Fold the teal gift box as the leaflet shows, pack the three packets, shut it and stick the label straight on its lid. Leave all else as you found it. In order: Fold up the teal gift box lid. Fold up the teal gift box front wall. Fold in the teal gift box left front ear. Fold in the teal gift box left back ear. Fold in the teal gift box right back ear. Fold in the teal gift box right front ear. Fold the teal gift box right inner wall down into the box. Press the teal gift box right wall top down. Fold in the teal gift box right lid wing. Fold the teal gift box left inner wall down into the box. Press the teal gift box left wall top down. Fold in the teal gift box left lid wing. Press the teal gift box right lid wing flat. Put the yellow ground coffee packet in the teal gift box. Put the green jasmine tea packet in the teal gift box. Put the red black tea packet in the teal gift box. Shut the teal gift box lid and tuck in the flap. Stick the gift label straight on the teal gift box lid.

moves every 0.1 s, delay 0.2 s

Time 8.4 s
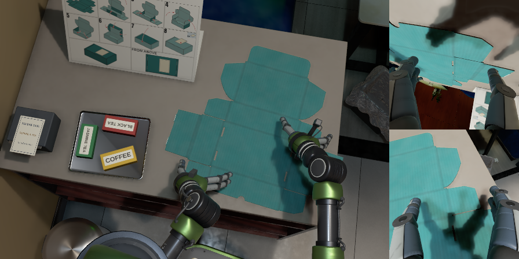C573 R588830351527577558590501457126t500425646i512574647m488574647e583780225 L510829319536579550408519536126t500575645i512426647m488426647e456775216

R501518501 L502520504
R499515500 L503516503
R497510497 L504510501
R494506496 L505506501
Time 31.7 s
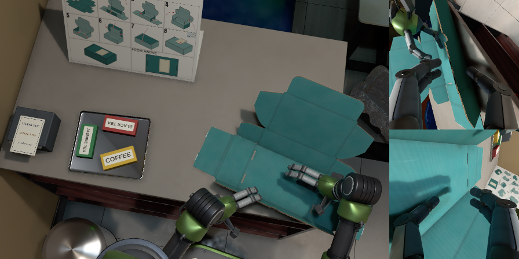C573 R578831315430560539447420528058t500463645i512538647m488538647e585812221 L541824297577558526449581472043t500531645i512470646m488470646e460809223

L470503509509533486500i500498500
L465507515507528486500t500501500m500499500
L465510519503520487500
L471511520500512490500
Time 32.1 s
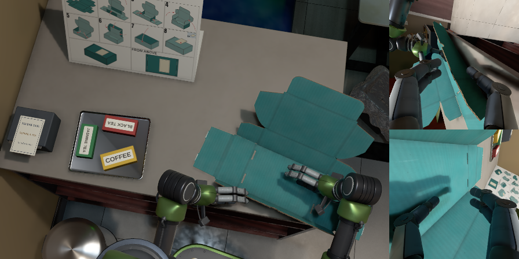C573 R578831315430560539447420527058t500463645i512538647m488538647e585812221 L532824298590543495457590499048t500533646i512468646m488468646e471810221

L480509515499506494500
hold
L497502503
hold
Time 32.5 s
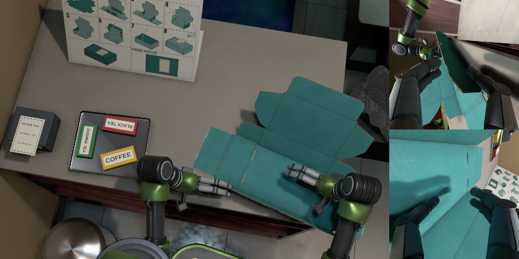C573 R578831315430560539447420528058t500463645i512538647m488538647e585812221 L522827304593532482468595505048t500533646i512468646m488468646e477812229

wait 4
L502501501
L503501501
hold
hold
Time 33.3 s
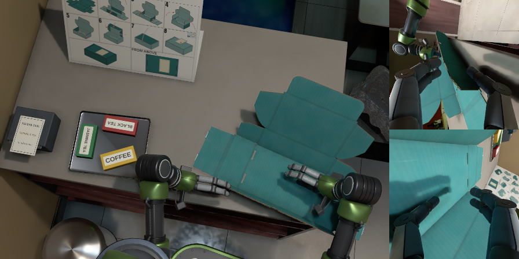C573 R578831315430560539447420528058t500463645i512538647m488538647e585812221 L522828305593532482468595505048t500533646i512468646m488468646e477812230

hold
L500497511501500499500
L502495522
L508492531502501500500
